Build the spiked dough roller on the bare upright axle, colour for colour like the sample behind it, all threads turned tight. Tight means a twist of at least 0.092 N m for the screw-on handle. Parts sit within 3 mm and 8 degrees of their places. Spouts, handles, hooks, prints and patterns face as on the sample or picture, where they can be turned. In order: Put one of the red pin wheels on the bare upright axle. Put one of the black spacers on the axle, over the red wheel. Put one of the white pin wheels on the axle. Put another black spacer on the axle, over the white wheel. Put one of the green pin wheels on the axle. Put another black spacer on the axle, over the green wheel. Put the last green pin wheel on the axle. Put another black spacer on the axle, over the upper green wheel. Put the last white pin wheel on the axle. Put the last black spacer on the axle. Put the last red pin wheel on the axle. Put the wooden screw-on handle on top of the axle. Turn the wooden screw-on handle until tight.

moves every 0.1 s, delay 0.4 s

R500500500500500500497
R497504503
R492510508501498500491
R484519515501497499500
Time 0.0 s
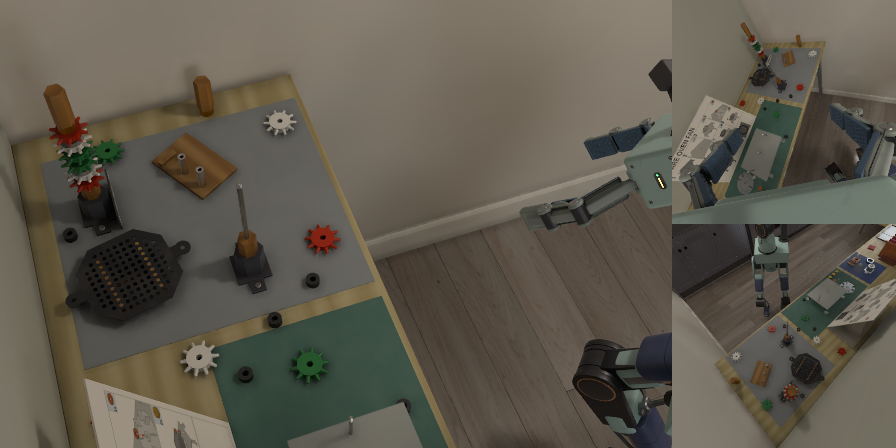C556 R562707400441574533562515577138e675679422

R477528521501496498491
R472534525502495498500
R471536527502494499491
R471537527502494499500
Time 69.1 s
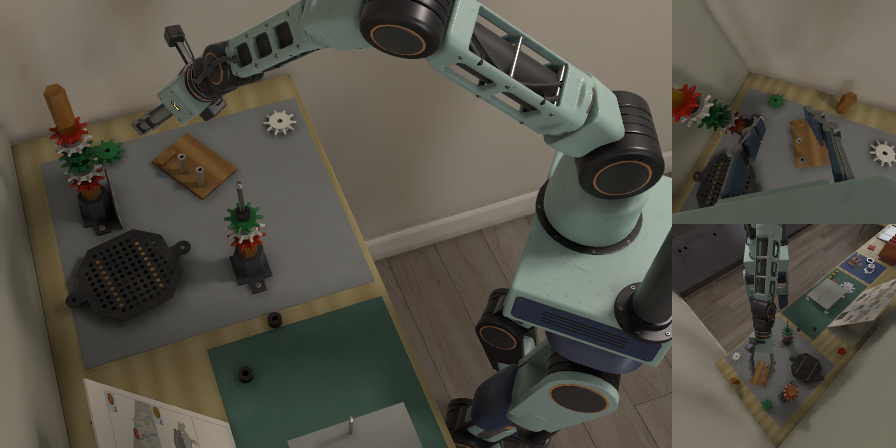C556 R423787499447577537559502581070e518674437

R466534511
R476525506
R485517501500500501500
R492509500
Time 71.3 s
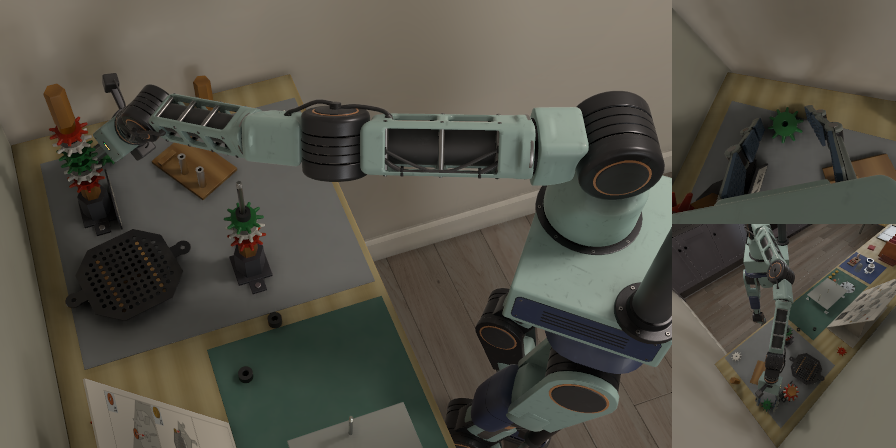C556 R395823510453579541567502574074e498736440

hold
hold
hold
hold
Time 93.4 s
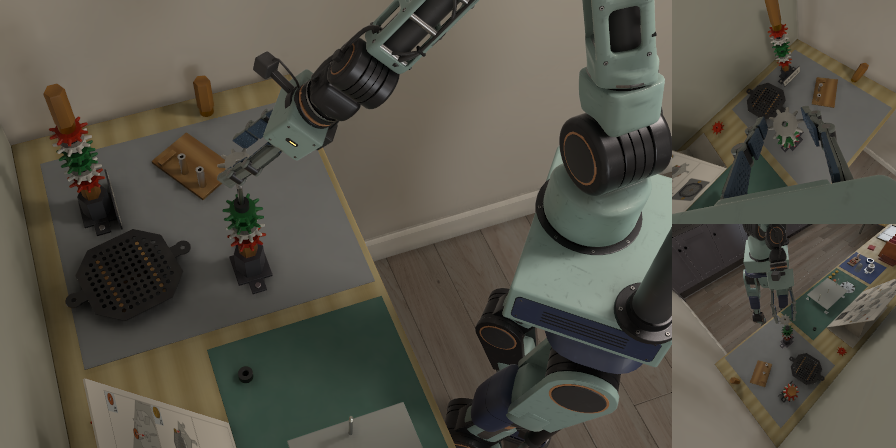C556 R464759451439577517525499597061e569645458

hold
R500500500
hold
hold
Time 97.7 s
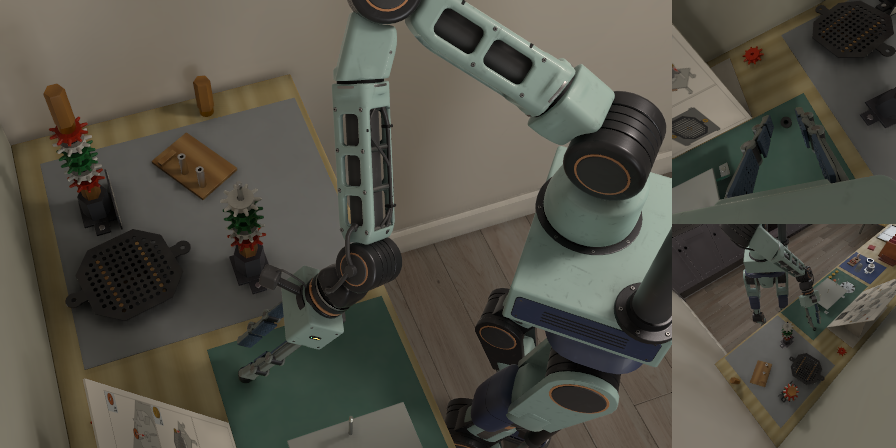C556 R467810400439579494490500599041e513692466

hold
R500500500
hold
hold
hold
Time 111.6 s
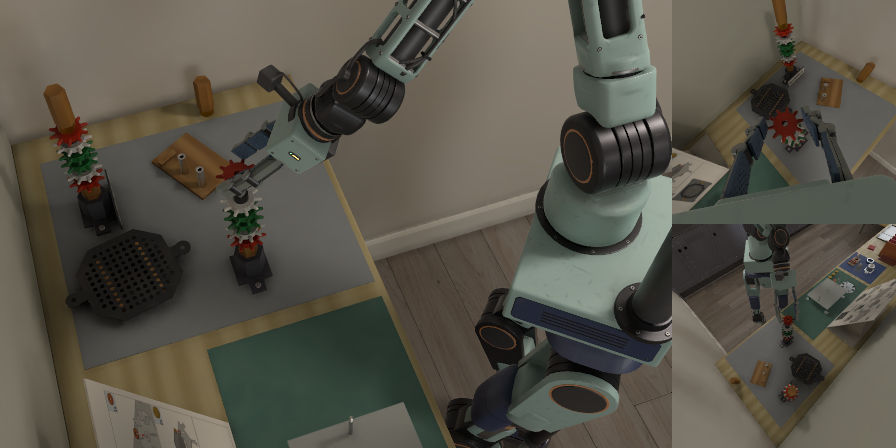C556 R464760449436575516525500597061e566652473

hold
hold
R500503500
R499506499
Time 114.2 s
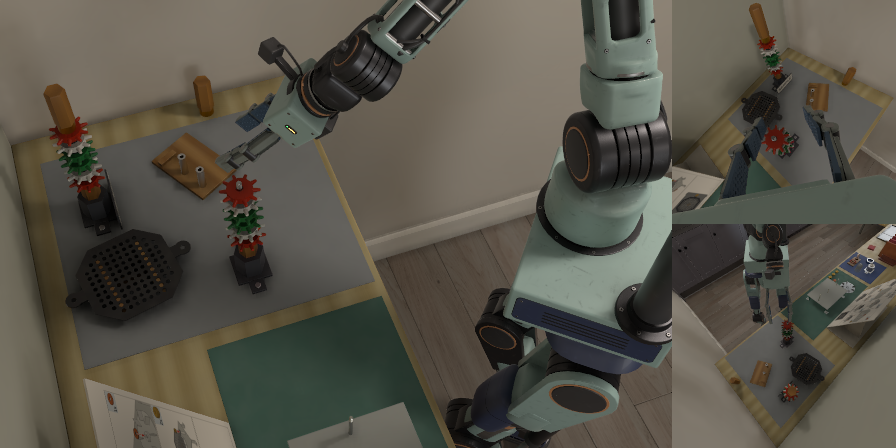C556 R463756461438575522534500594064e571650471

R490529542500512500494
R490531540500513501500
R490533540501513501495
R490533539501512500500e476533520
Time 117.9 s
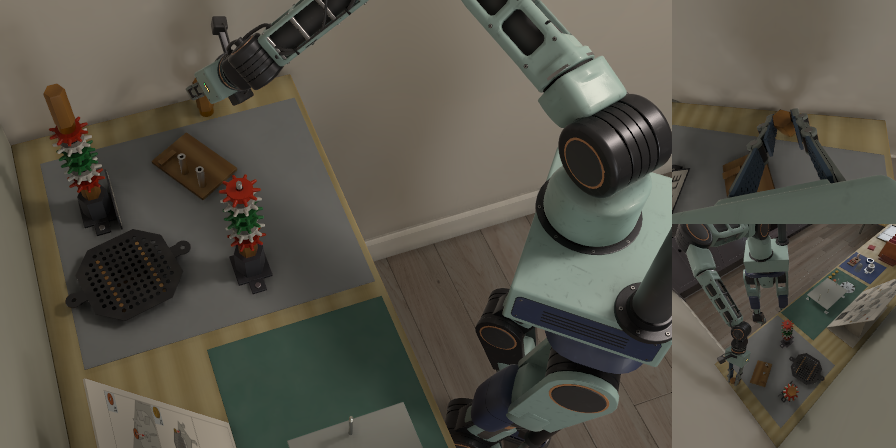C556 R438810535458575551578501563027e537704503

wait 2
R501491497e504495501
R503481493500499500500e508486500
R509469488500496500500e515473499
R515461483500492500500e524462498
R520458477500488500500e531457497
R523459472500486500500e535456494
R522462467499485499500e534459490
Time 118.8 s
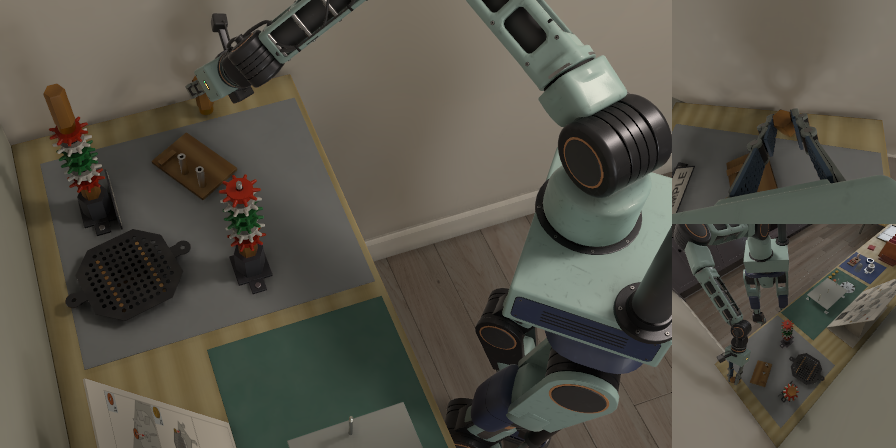C556 R439807534457575551577501564027e538702503

R520463463499484499500
R517464460500484500500
R515466458500483500500
R513468455500483499500
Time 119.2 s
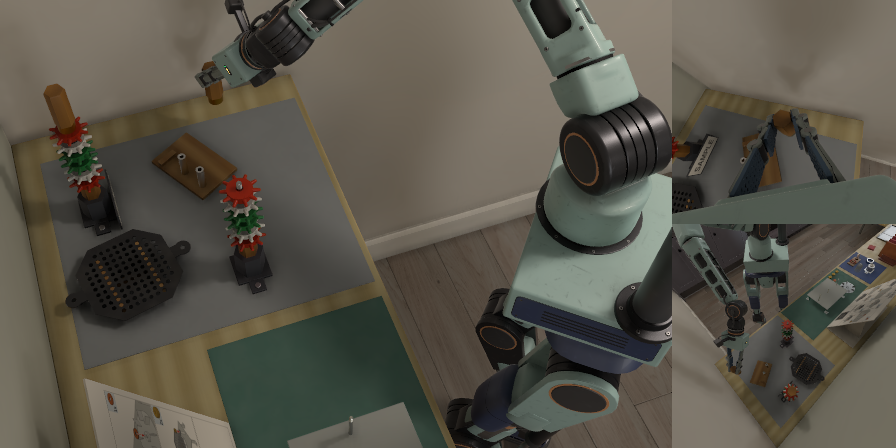C556 R447790524449574544566501575027e551684502

R511469455499484499500e520467469
R509470453499484500500e518470466
R509470452500484500500e516469458
R507472450500484500500e516476463
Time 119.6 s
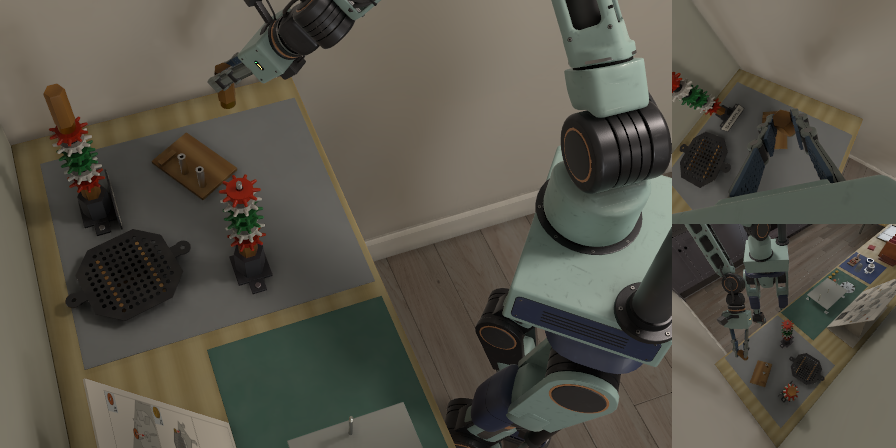C556 R454774507440574531546500589027e564667494

R505473450500484500500e522489487
R504475450500483501500e525502511
R505478450499484501500e522509522
R506482449499487500500e515506513
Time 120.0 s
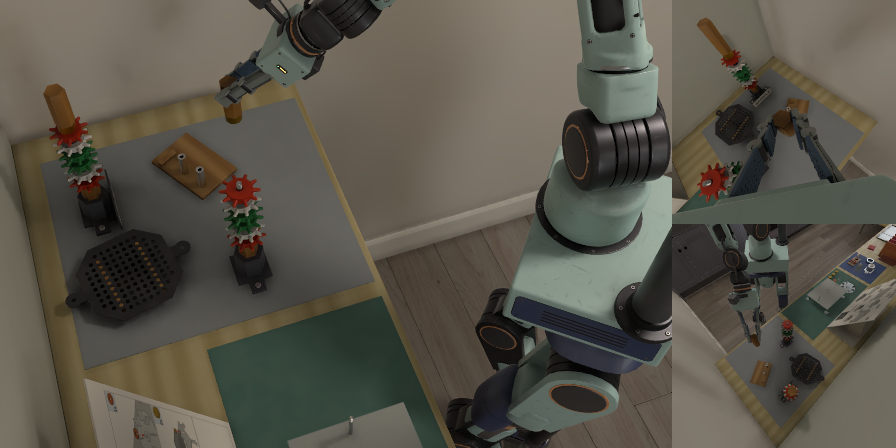C556 R459761488436575516524500597027e572653478

R506488453499490500500e506499499
R505496465e500494490
R504501479e498493486
R502503490
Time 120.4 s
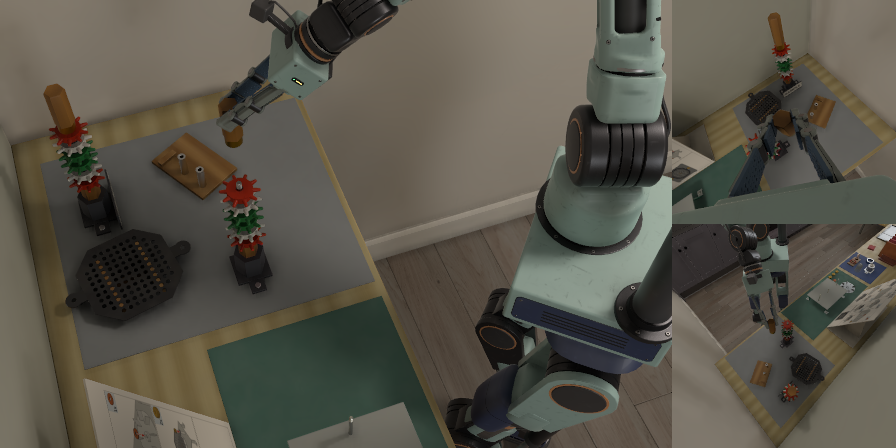C556 R462751466434575501501499600027e581652478

R501502495
R500501498
R500500499
hold
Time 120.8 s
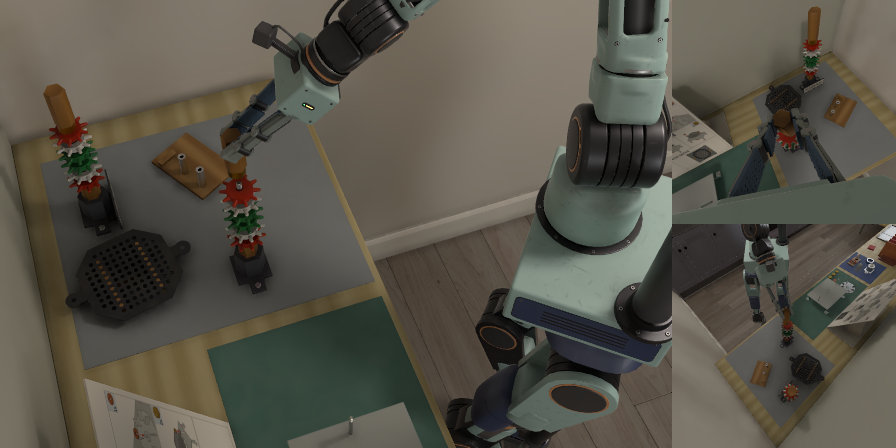C556 R464749451434575495492500600027e582649473

hold
R500502500
R501505499
R501506499
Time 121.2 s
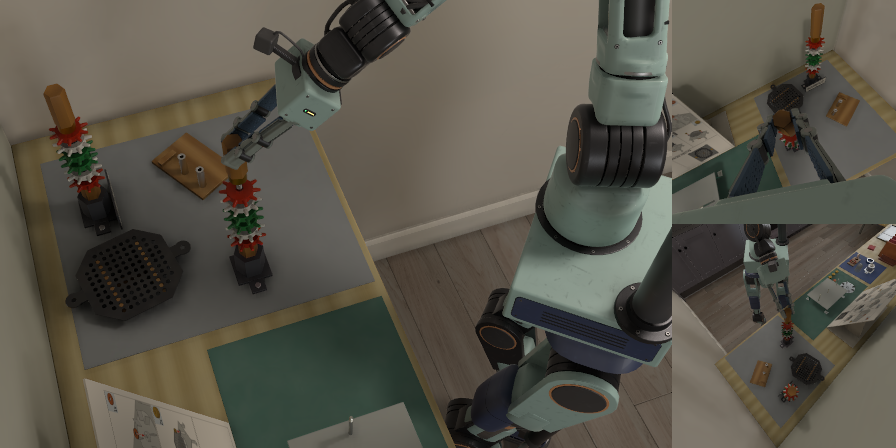C556 R464749449434575495492500600027e581648471

R500505500
R500505500
R500505500
R500505500
R500505500
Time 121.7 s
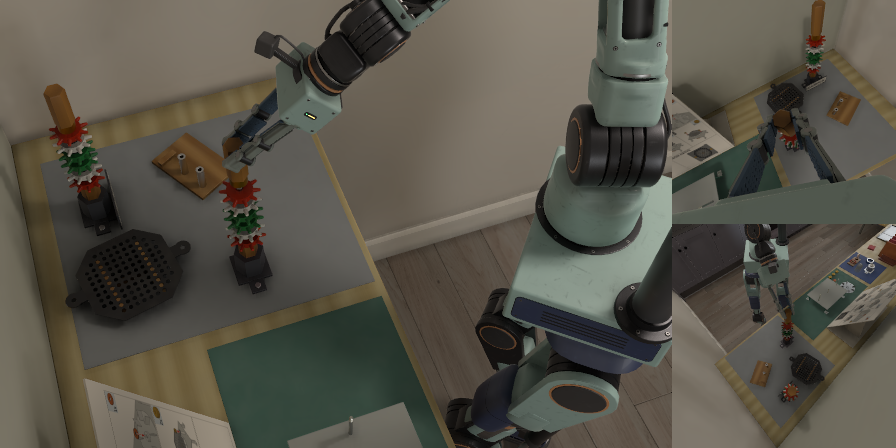C556 R464751449434575494492500600027e580647469

hold
R501503501
hold
hold
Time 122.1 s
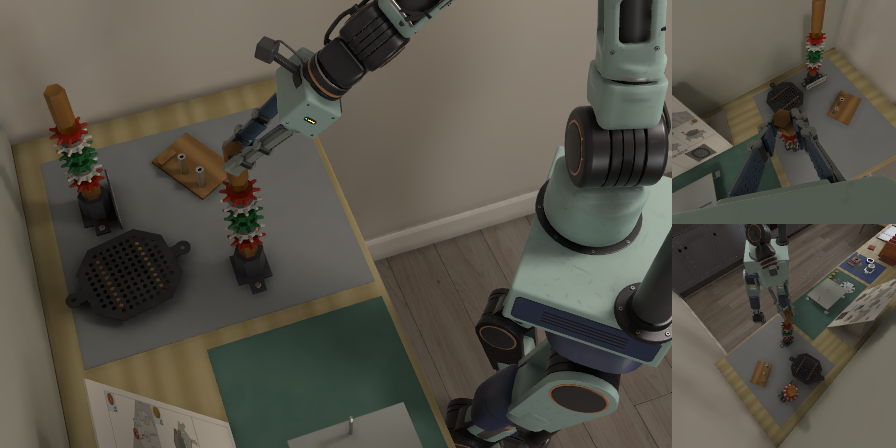C556 R464753449434575494492500600027e578646465

hold
R500503501500500499523
hold
hold
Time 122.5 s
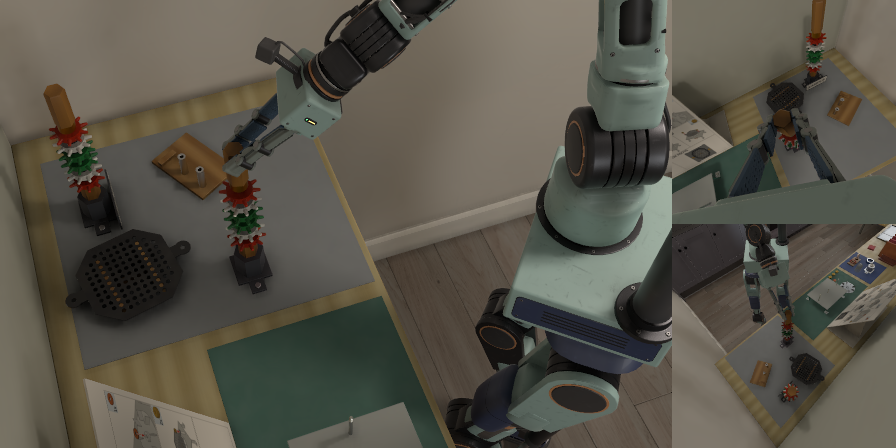C556 R464753449433574494492500600027e578646463

hold
hold
hold
hold
hold
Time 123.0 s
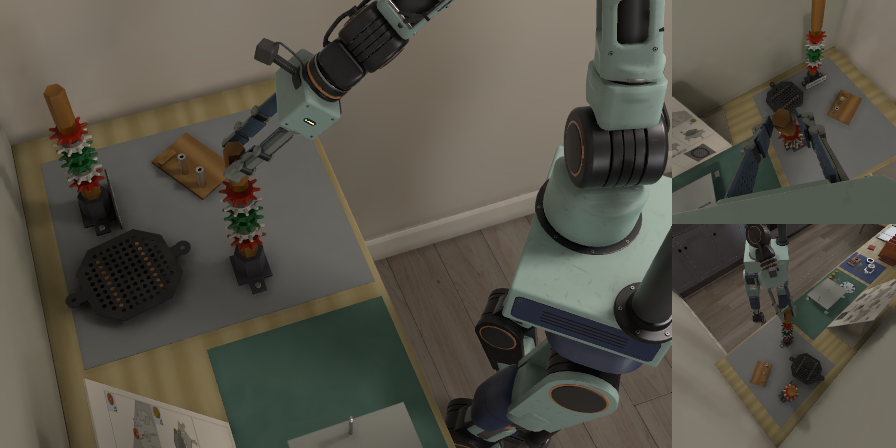C556 R464754449434575494492500600049e578646465

R499501500501500497500
R499500500501500494500
R499498501501500490500
R499498500501500487500
R498499498501500484500
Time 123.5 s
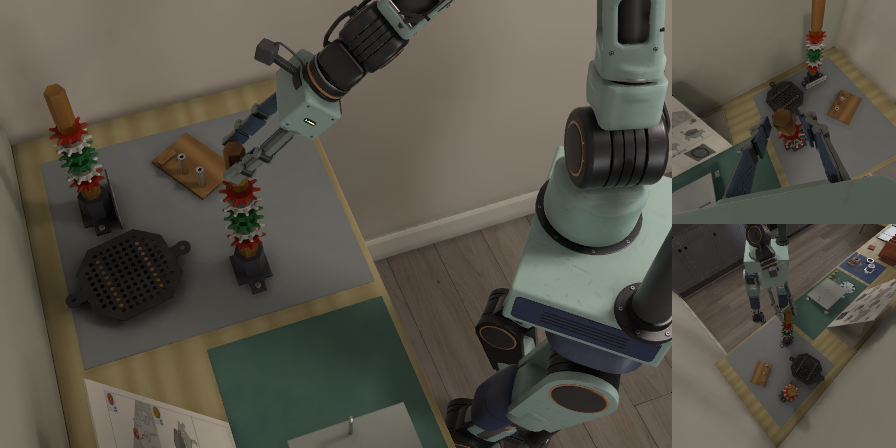C556 R464754449435575495492500600050e578646465

R498499499501500483500
R499499499501500482500
R500499499502500482500
R499499499502500482500
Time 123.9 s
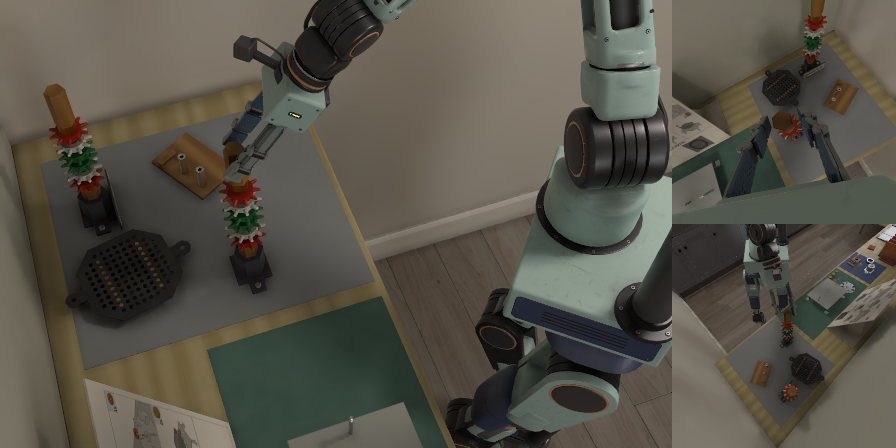C556 R464753449448585496492500600050e575655482

R499499500502500482500
R499499500502500483500
R499499500502500486500
R500499500501500490500
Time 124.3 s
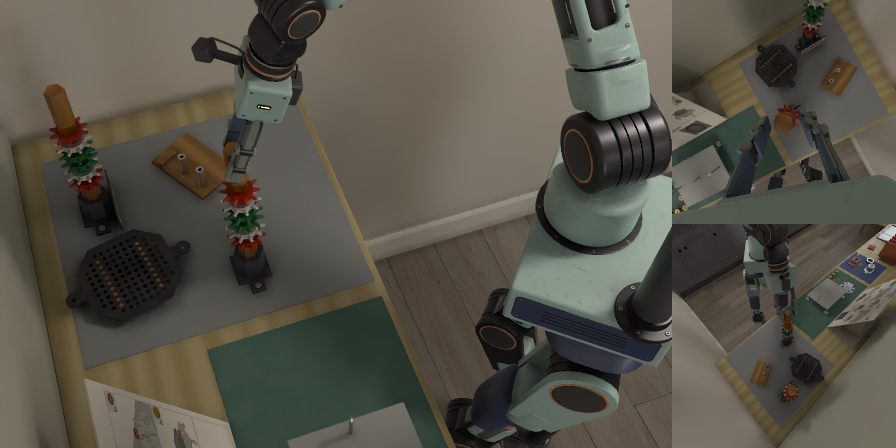C556 R464752449472596497491501600050e562662487

R500500500501500494500
R500500500501500497500
R500500500
R500500501500500499500
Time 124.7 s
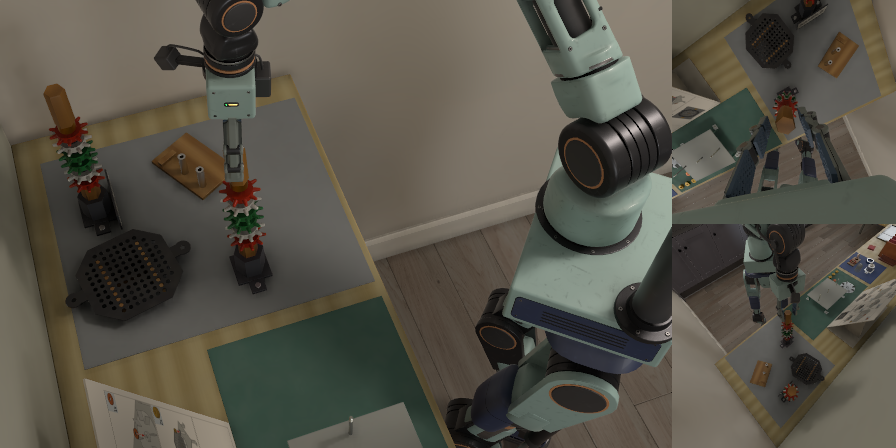C556 R463751448496600498491501600050e547668484

hold
hold
R500500499
hold
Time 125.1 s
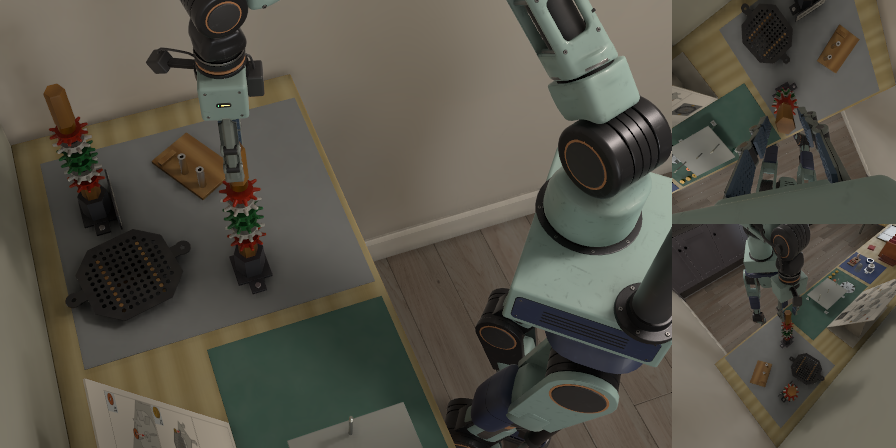C556 R463751448500600499491501600050e543669483

hold
R500499501500500500490
R500499502500500500475
R500499501
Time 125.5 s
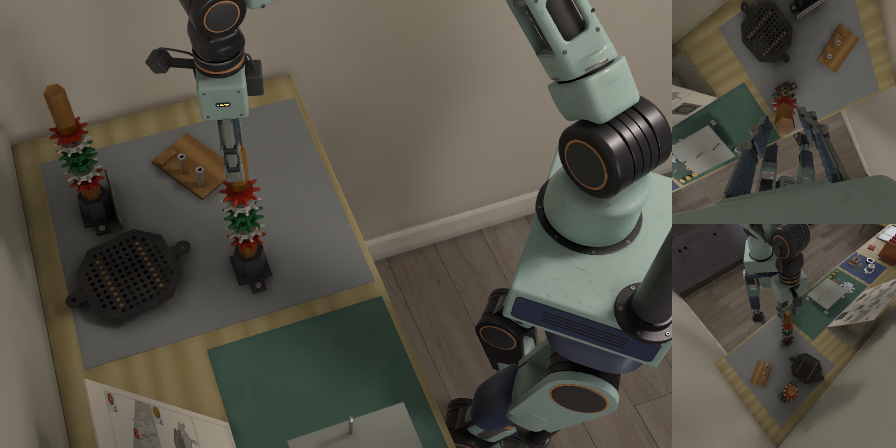C556 R463751448501600499491501600050e543670483

hold
hold
R500500500500502500500
R500500500500512500500
R500500500500524500500
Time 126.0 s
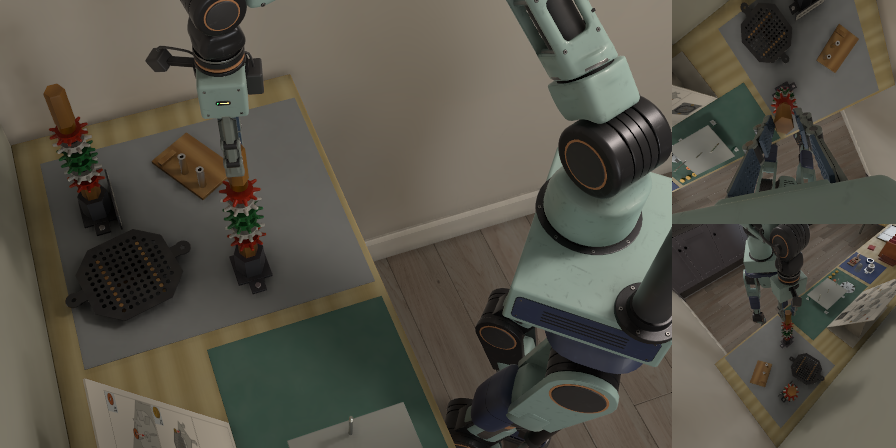C556 R463751449501600499491501600031e543670483

R500500500500537500500
R500500501500548500500e503488487
R500500501500552500500
R500499500500553500500
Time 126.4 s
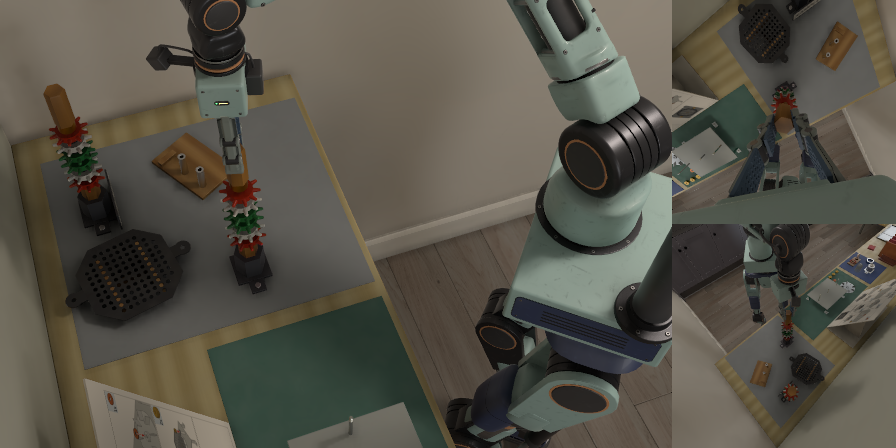C556 R463751449501600499498501600027e543669482

R500499500501553500500
R500499500501554499500
R500499500500552500500
R500499501500553500500e502492486
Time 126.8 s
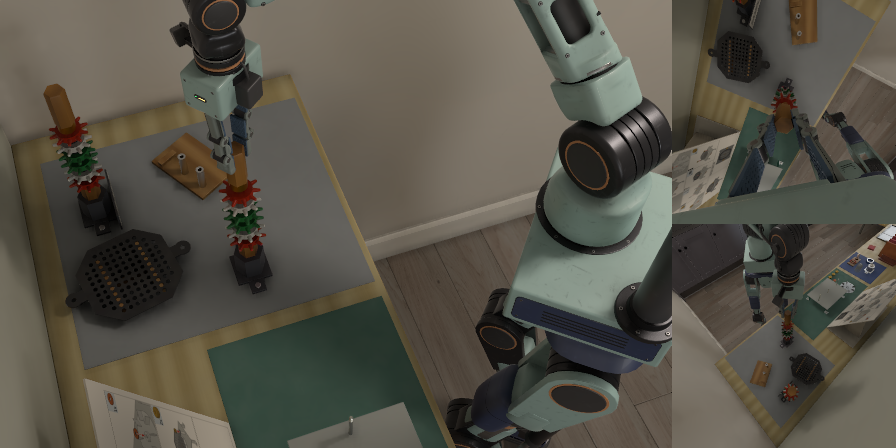C556 R463751449500600499561501580027e544664477

R501499501500553500500
R500499500500554500500
R500499500500554500500
R500499500500554500500
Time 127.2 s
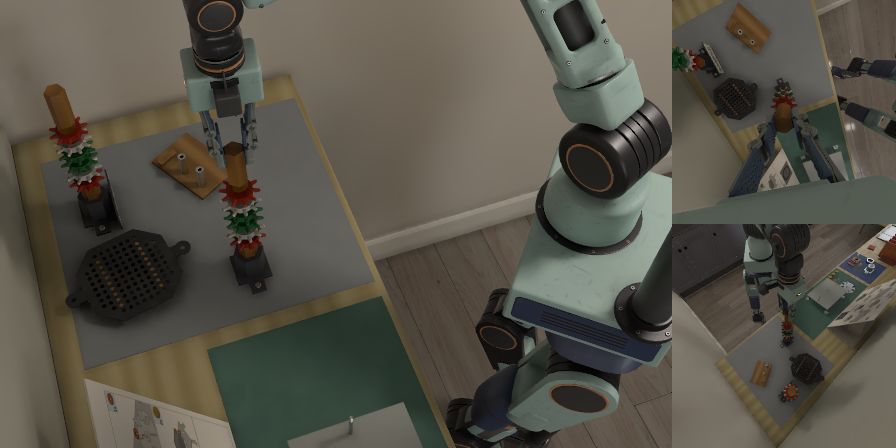C556 R463751449501600499599500513027e545659469

R500499500501553500500
R500499500501553500500
R500499501500554500500e500497490
R500499501500553500500
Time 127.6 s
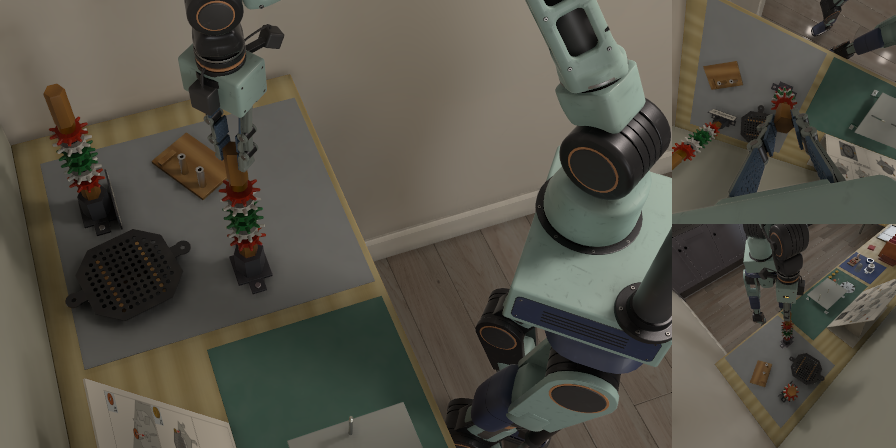C556 R463751449501600499578499437027e546656462

R500499501500554500500
R500499500500553500500
R500499500500553500500
R500499500500554500500
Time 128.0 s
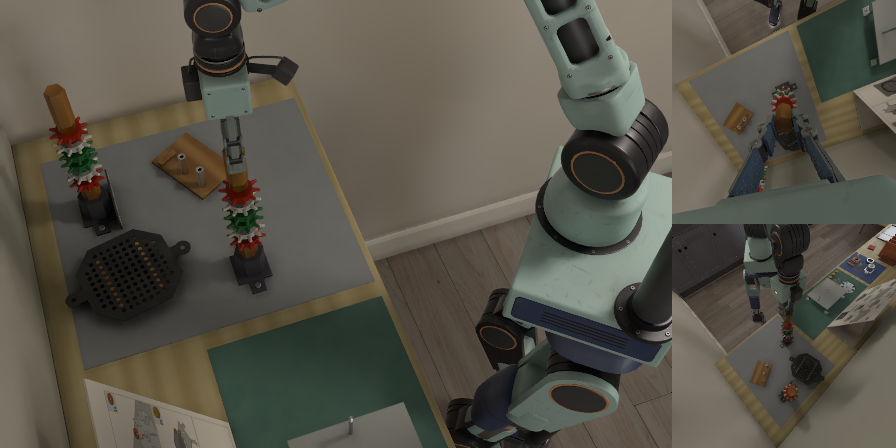C556 R463752449501600499510499400027e546654456

R500499500500553501500
R500499500501553501500
R500499500501554500500e500499493
R500499500500552500500
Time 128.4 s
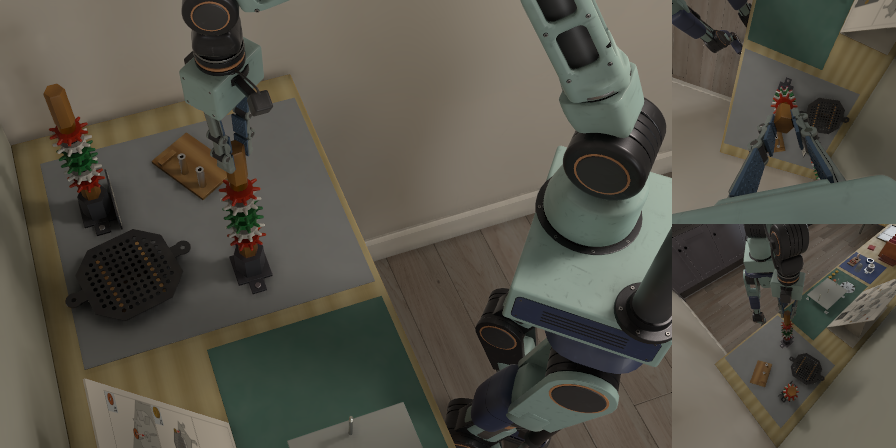C556 R463752449501600499435500424027e545653451

R500499501500554500500
R500499500500552500500
R500499499500543501500
R501499500500531501500
